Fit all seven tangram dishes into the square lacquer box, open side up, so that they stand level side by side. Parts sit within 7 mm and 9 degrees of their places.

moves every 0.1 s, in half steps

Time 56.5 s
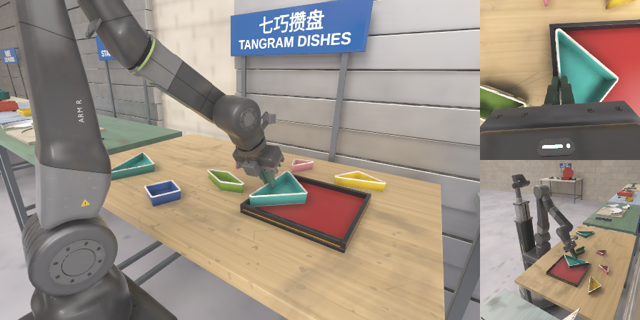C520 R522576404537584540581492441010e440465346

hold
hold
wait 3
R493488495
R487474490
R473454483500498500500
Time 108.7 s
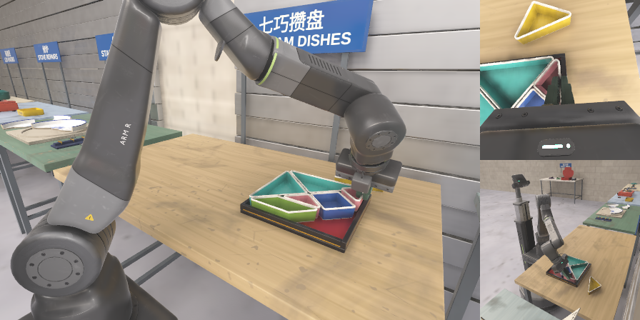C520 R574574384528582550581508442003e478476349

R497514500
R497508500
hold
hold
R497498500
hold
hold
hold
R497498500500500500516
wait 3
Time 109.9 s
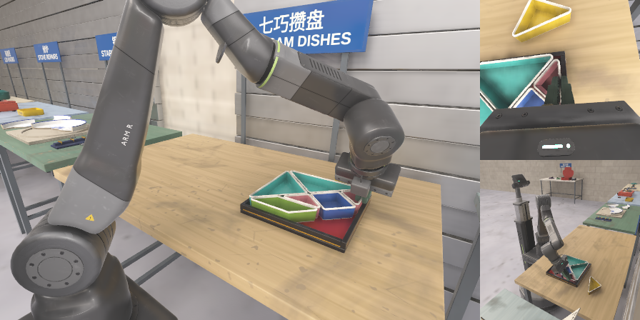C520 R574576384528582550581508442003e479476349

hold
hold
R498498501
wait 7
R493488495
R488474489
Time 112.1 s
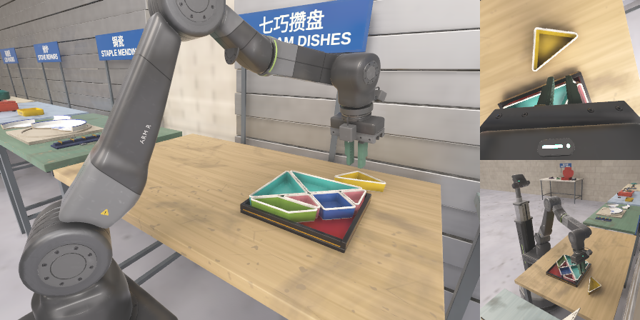C520 R577562405520597513559498419019e481481367

R516500561479524519500
R519502567481522518500
R518510570484518515500
R516518567490514513500
R510522544495508507500
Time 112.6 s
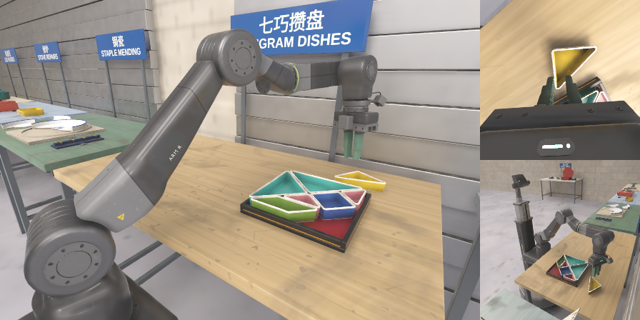C520 R582564424504600494543492410019e497501386

R505522519498502501500
R501510504
hold
R497500500
hold
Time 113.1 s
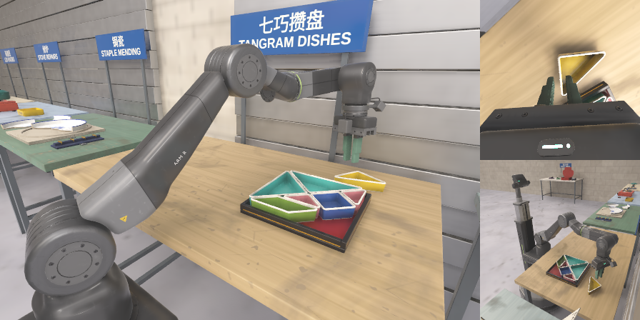C520 R583568427504600493542492410019e499505389

hold
R499504498
R497514497
R499528496
R499536496500500500500
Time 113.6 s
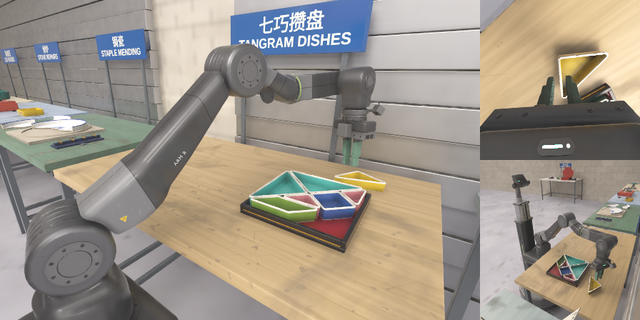C520 R583571426504600493542492410019e499505389

R499536496
R499528498
R499520498
R499514498
R497508497
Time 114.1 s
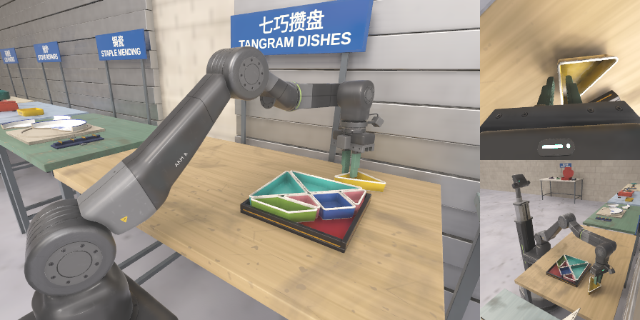C520 R583579426503600493542492410019e500506389

hold
hold
R498498501500500500480
hold
R497498500
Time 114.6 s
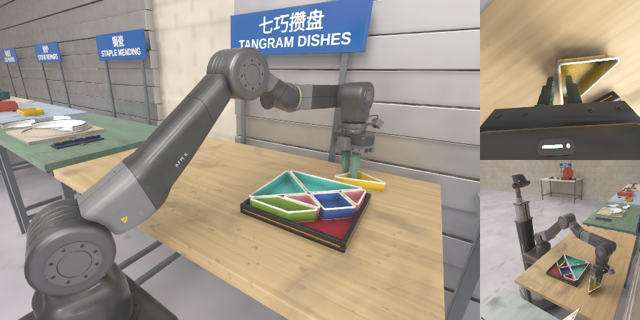C520 R583580426503600493542492410019e500506389

hold
hold
hold
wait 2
R499486498
R499470498
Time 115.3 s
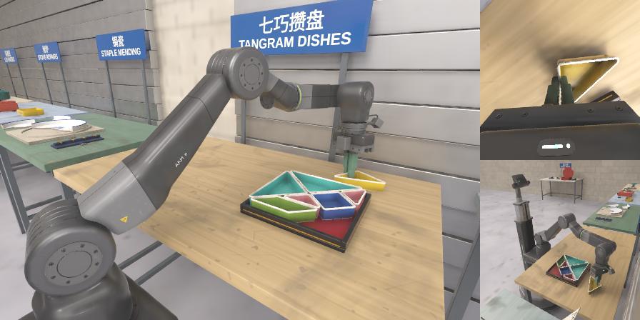C520 R583579426503600493542492410003e500506389

R496446495
R491430486500502500500
R482436465500514500500
R476454448500526500500
R477474446500532500500
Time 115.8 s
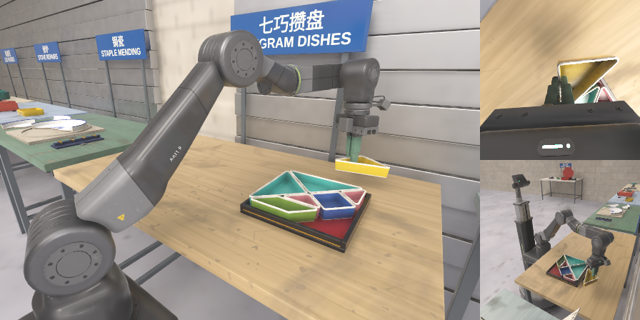C520 R580565419502600493533492406003e495498383

R479488455498536501500
R481496464498536501500
R484498467500536500500
R485496469499536498500
R485498471499536498500
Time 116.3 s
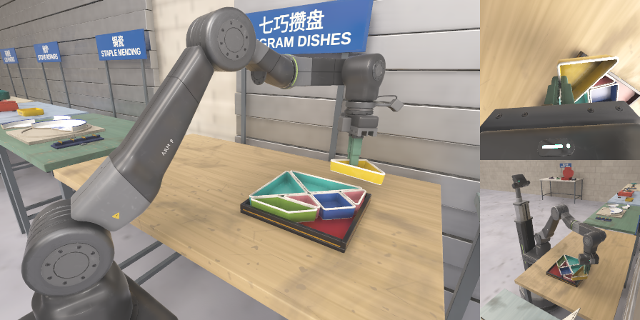C520 R576563408500600492499492400003e492492377

R486498473500536500500
R486496473500536500500
R487496474498536501500
R487496474498536501500
R488498476500536500500
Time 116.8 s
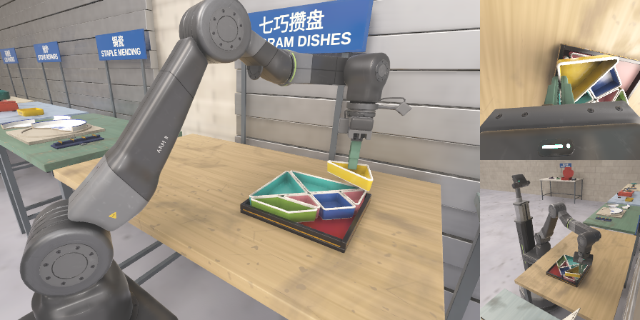C520 R573563401496600492464492407003e490489373

R488498476500536500500
R488496476500536500500
R487496477500536500500
R487498477500536500500
R488498476500536500500
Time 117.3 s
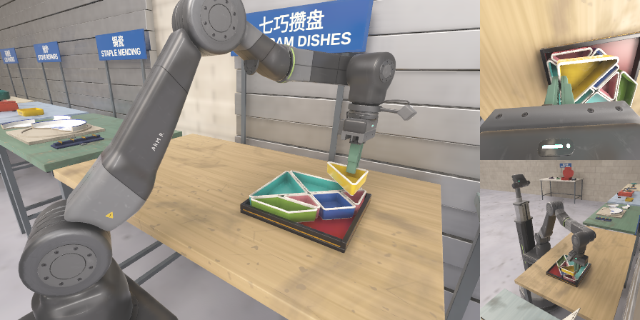C520 R570564395494600495434492425003e488486369

R488496476499536498500
R488496479497536500500
R488498479498536501500
R490498478500536500500
R488496476500536500500
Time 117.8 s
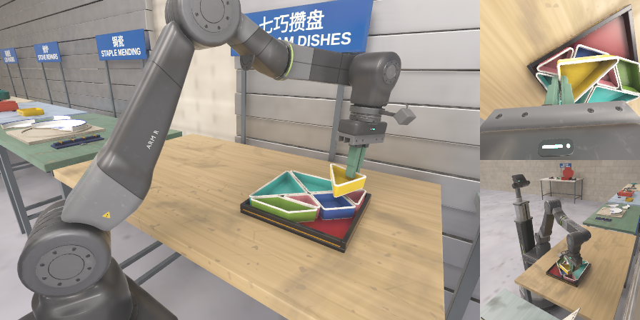C520 R568564388493600496412492453003e485483365

R487496477500536500500
R487498477500536500500
R488498476500536500500
R487496474500536500500
R487496474500536500500
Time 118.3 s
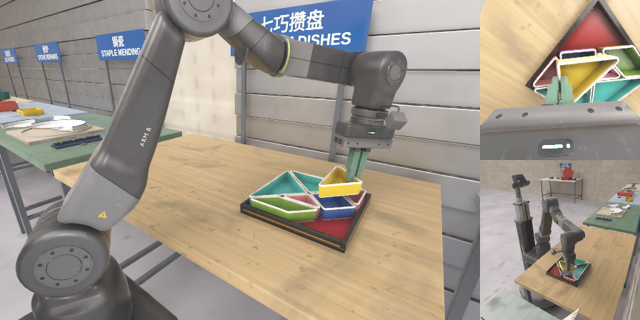C520 R565563382492600499401492486003e483480361

R487496474500536500500
R487498474500536500500
R486498473500536500500
R485498471500536500500
R485496469500536500500
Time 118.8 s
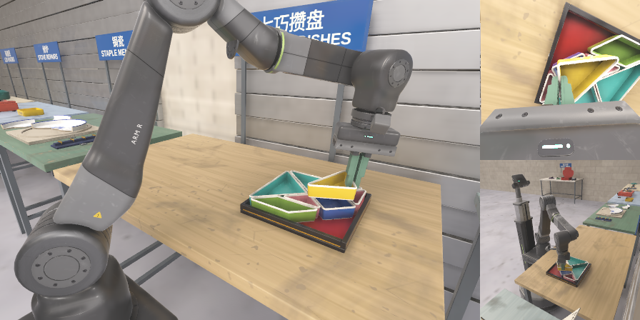C520 R562564374492600503403492521003e479477356

R484498467500536500500
R481498464500534500500
R479500458500534500500
R477506452500532500500
R477510449500526500500
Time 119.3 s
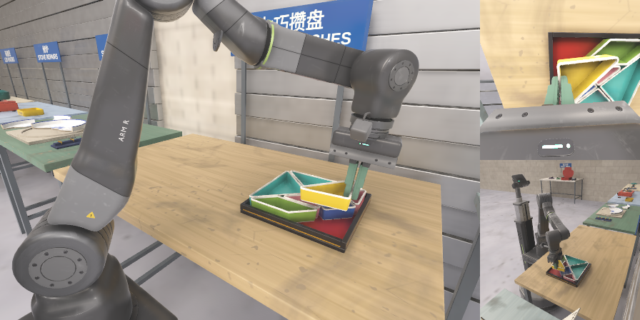C520 R557564363494600505415492552003e474474351

R481514464498514501500
R488514479500506500500
R494508492
hold
hold
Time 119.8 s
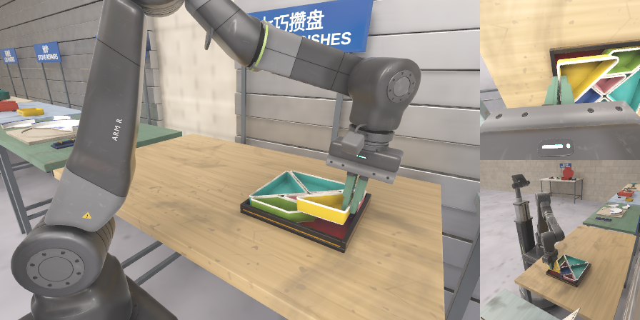C520 R554568358494600506419492558003e472473349

R497506500
R497514500503500500500
R499520498
R499524498
R497524500
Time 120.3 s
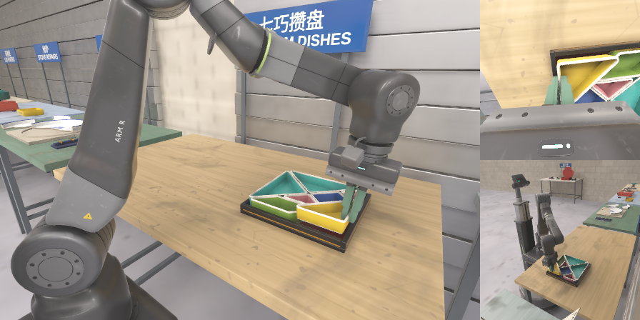C520 R554573357494600507419491558003e474474349

R496522501
R498518501
R498514501
R497506500
hold
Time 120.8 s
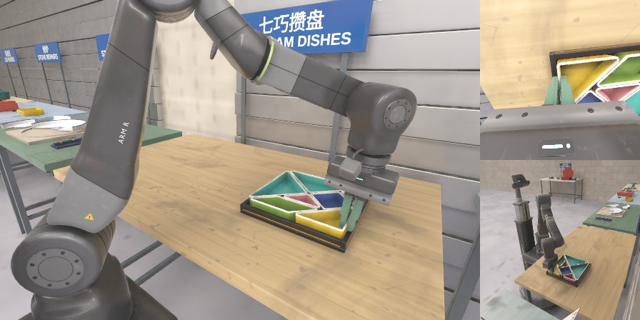C520 R554577358494600507419491558003e476475349

hold
R497498500500498500517
hold
hold
hold
hold
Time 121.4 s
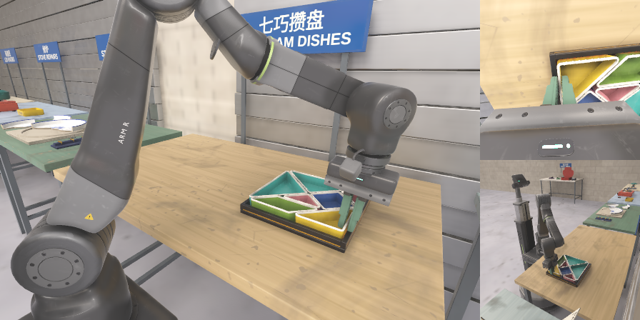C520 R554577357493600507419491558018e476475349

hold
hold
hold
R499488498
R499472498
R500450500
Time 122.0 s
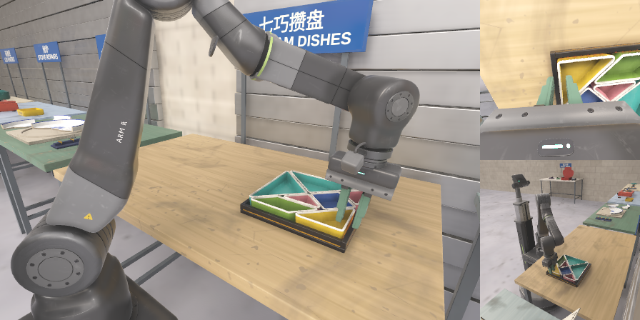C520 R554573357493600507419491558020e475474349

R499432506497498500500
R493426526493488503500
R487430544487480506540
R484448554482476507540
R483464555481472508540
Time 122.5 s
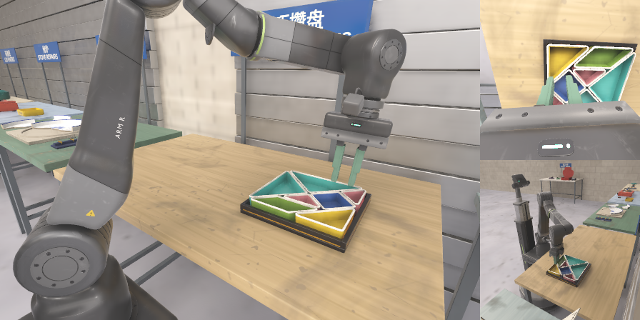C520 R552556367489599494411493545020e471473353

R483476552479472506540
R482480548481472505540
R484480547480472504540
R484480547480472504540
R482482545480472501540
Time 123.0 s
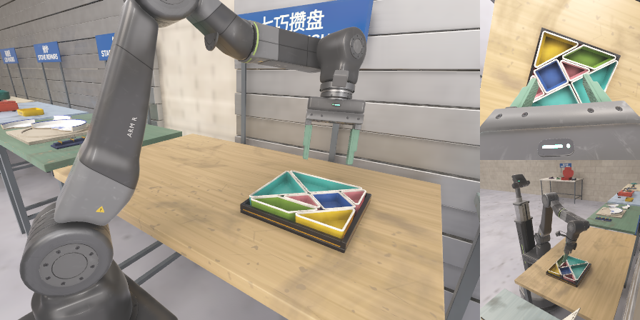C520 R548550381490595472402496520090e471475362

R484482544480474501530
R484480547479472499500
R483480549480472498500
R480478555480472498500
R481476559482474497500
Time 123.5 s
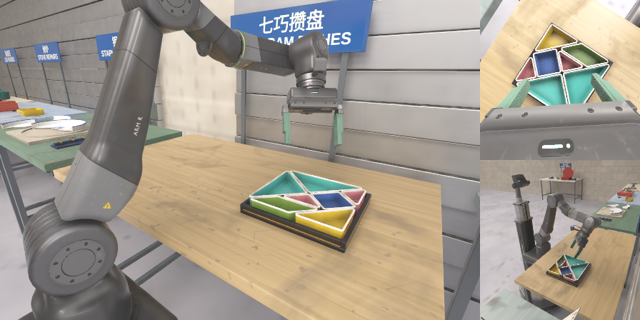C520 R544545395502588452400499494109e468477372

R481476562485478497500
R480478558487484497500
R484482544493492498500
R489488527
R494494512
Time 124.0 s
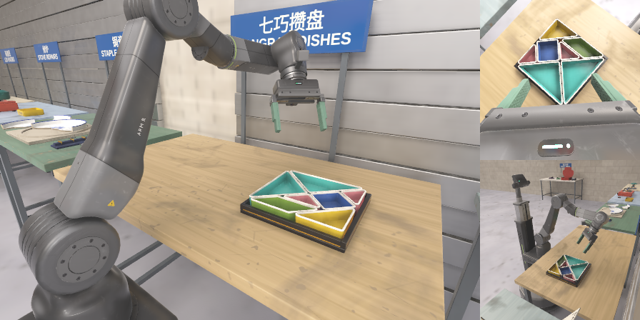C520 R540540408509584446401500484109e466479380

hold
hold
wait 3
R500498497
hold
hold
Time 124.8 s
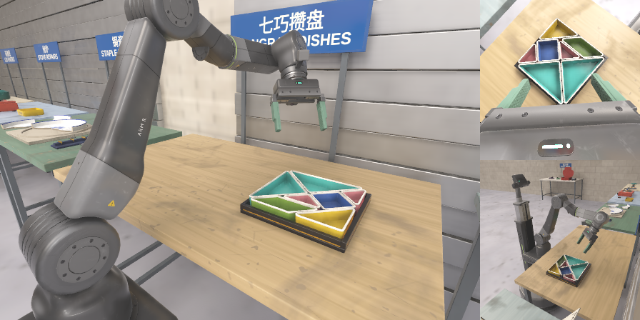C520 R540540408508584446401500484109e466479380

R499500498
hold
hold
hold
hold
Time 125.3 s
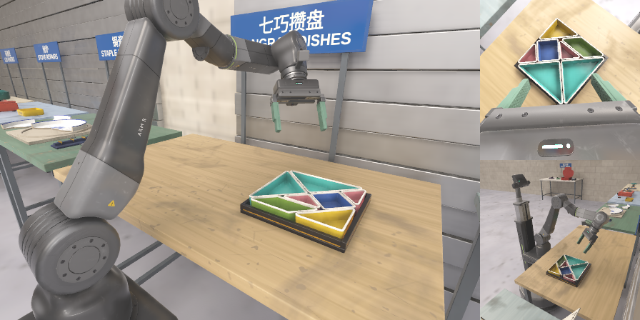C520 R540540408508584446401500484109e467479380

hold
hold
hold
hold
hold
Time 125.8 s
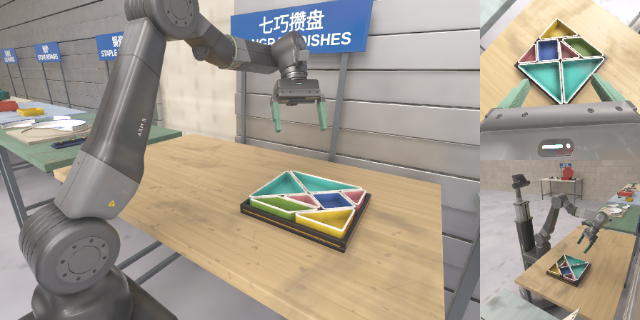C520 R540540408508584446401500484109e467479380

done
